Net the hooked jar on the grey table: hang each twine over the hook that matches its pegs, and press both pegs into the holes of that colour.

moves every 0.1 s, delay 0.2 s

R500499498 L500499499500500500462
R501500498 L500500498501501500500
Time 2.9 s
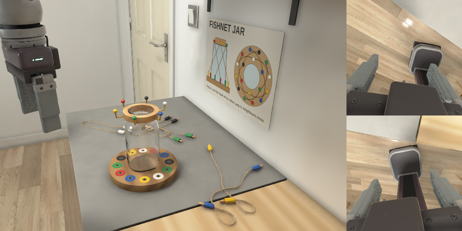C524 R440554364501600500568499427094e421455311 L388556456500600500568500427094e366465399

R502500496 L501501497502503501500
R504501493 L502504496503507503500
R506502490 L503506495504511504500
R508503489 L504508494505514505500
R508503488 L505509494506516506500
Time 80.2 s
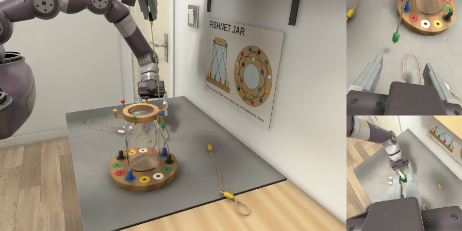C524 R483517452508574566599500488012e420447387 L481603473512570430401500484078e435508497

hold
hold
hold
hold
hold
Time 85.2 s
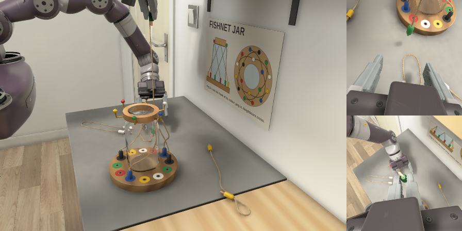C524 R483517452508574566599500488012e420447387 L481603473512570430401500484078e435508497

hold
hold
hold
hold
hold
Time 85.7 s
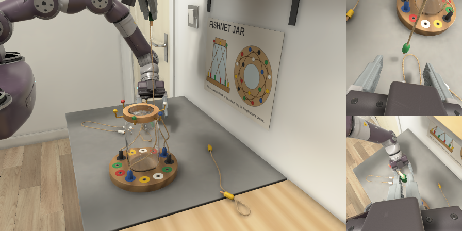C524 R483517452508574566599500488012e420447387 L481603473512570430401500484078e435508497

hold
hold
hold
hold
hold
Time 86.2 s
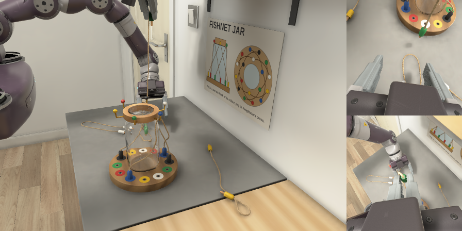C524 R483517452508574566599500488012e420447387 L481603473512570430401500484078e435508497

hold
hold
hold
hold
hold
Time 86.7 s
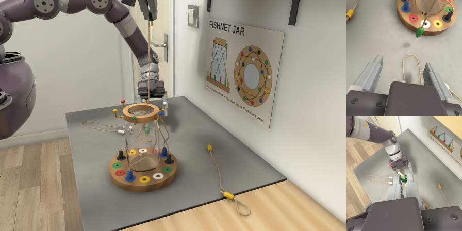C524 R483517452508574566599500488012e420447387 L481603473512570430401500484078e435508497

hold
hold
hold
hold
hold
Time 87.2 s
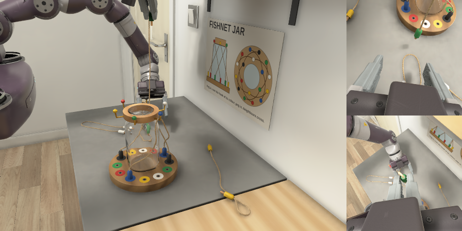C524 R483517452508574566599500488012e420447387 L481603473512570430401500484078e435508497

hold
hold
hold
hold
hold
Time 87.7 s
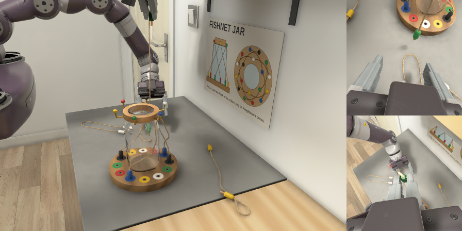C524 R483517452508574566599500488012e420447387 L481603473512570430401500484078e435508497

hold
hold
hold
hold
hold
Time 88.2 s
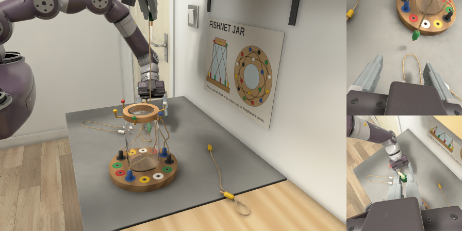C524 R483517452508574566599500488012e420447387 L481603473512570430401500484078e435508497

hold
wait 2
L498499494500500500466
L497499487
L495499477500499500500
L495499469
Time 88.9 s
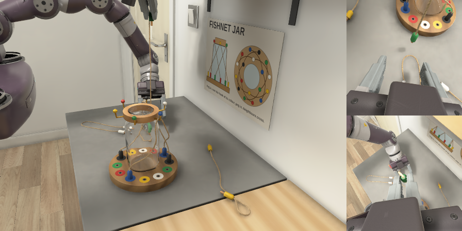C524 R483517452508575566599500488012e420447387 L481603470512570430401500484044e435507495

L497499465500499501500
L501498467500499501500
L502499475500499500500
L502499483
L500499492
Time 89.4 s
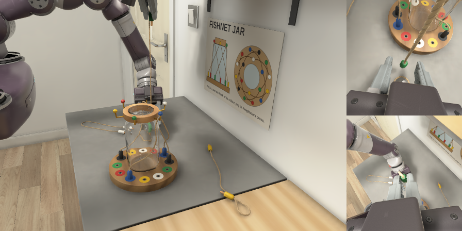C524 R483517452508574566599500488012e420447387 L481603453513571431402500482044e438504485

hold
hold
L499499503
L500499504
L500499503
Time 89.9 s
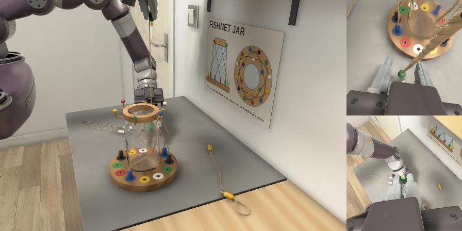C524 R483517452508574566599500488012e420447387 L481603453513571430402500482044e438504484

hold
hold
L499499500500500500460
L499499500500500500460
L499499500500500500465
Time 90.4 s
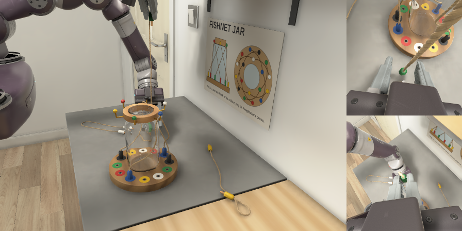C524 R483517452508574566599500488012e420447387 L481603453513571430402499482020e438504485

hold
hold
hold
R501499494500499500500 L493499500
R504500485 L484498500
R508503472500498500500 L470495500
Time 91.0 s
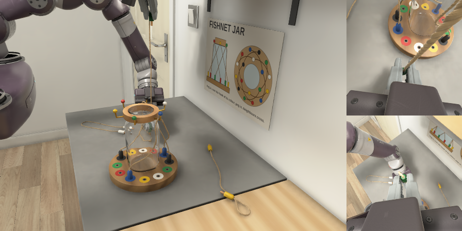C524 R483517451508574566599500489012e420447386 L480603454513571430402500482012e437503485

R512506462500496500500 L459490501
R515510455500496500500 L452483501
R517514452500496500500 L449477500500502500500
R519519452499495500500 L450471498
R519524454499494500500 L453467494500502501500
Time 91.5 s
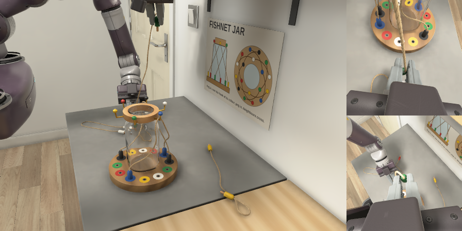C524 R491522431503574567600500495012e427449382 L459597454514571431402501481012e430490487

R519529456499493499500 L457464490
R518534459499492499500e520511492 L461462486499503501500e475462491
R517538463499491499500e538527484 L466461479
R517541467500489500500 L471462472
R518542471500487500500 L477466464
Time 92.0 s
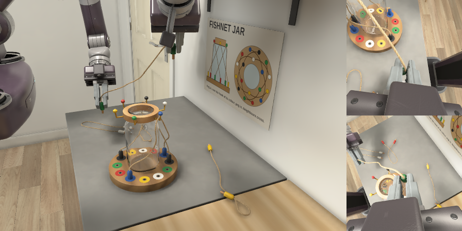C524 R500536410495574567600500507012e445459374 L439580449512571431401501483012e415469483

R520542477500485500500 L483471457
R522541485499482499500 L490480451499500500500
R523537492499481499500 L496488448499499500500
R522529500500483499500 L500495450499499500500
R520521505500485499500 L503500456499498500500
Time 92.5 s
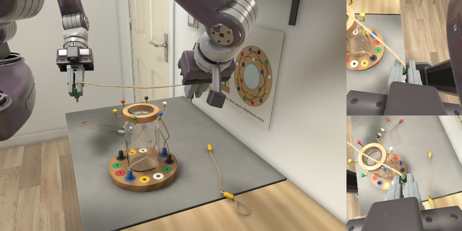C524 R511557397476574563593501536012e468483369 L431566427512572431401500483012e403458465

R514513507500489499500 L503502468
R507507506500494499500 L501502481
R502502504500497499500 L500500491
R500500502
hold
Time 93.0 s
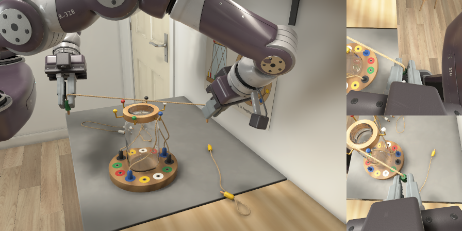C524 R519566399463574556584501554012e476500372 L433566409513571431402500481012e403460455

hold
hold
hold
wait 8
R498505500 L497505501500502499500
R497513500 L496512502500503499500
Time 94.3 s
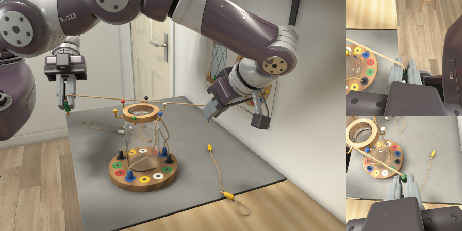C524 R519566399463574556584500555012e476500372 L433566408513571431402500481012e403460455

R497521500 L497519502500503500500
R497527500 L497525502501503500500
R497529500 L498528501
R496529500 L499529500
R495528500499500499500 L501530499500499500500
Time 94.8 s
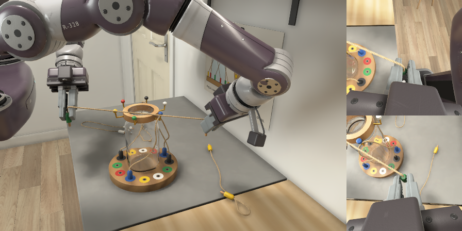C524 R518579399463574556584500555012e478506371 L432577409510571431401500486012e413468453

R493529500499499499500 L504530498500497500500
R488529501499498499500 L510530498500491499500
R482528502499497499500 L516529499500485499500
R478523507 L519524502500481499500
R477517511500498500500 L521518505501480499500
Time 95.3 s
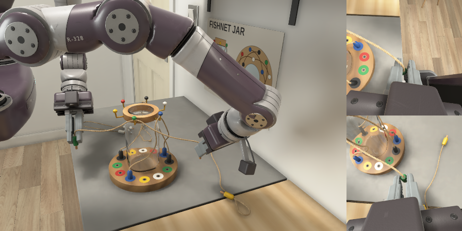C524 R513595399462574555582500557012e479512372 L437594407518571432403500475012e423484449

R478511512500497500500 L521513507501480500500
R479508512 L521509507501480500500
R481506511499498500500 L520507506500480499500
R483505510500498500500 L519505506500479499500
R484503509500498500500 L518504506501479499500
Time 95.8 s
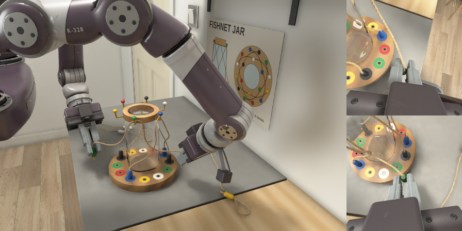C524 R503602405460575553580500560012e478508376 L449601410540571442418500442012e424491444

R485502508 L518503506501480499500
R487501508500499500500 L516502506500482499500
R488500507500498500500 L514501506500483500500
R491500505 L510500505500487500500
R494499504 L506499503500492499500
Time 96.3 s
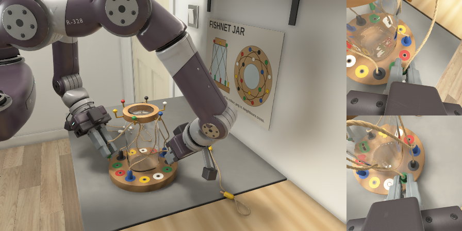C524 R495604409458575552578500563012e477506379 L458603413558571459443500418012e422493438

L502499502500496499500
hold
hold
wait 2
R498499501
L500499501
